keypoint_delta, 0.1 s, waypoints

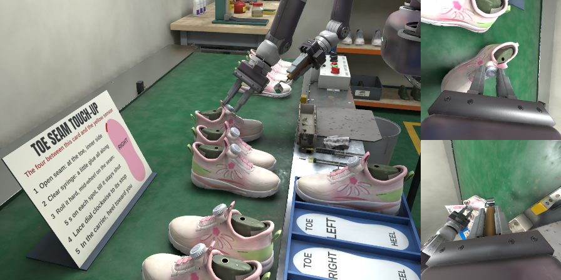R 287 385 1246, -71 60 -36, 54 80 27, 22. L 64 410 1022, -58 79 -19, -77 -45 45, 27. Base. Camera 512, 0 46 89, 100 0 0

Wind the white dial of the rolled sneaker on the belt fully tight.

R500500500506506502495491497 L501501499505504502494495498 B500500501
